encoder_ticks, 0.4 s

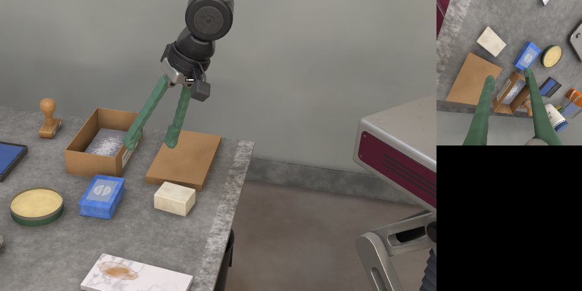R joints -44 45 1 115 -9 -1 53, 427 399 104, 23 27 -93, -4 96 27, 71. Torso joints 231. Camera -424 867 689, 69 -50 -52, -56 -83 5
1545,2557,2060,3356,1947,2034,2650,71,231

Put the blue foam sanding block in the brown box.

1575,2601,2142,3211,1863,2229,2552,82,231
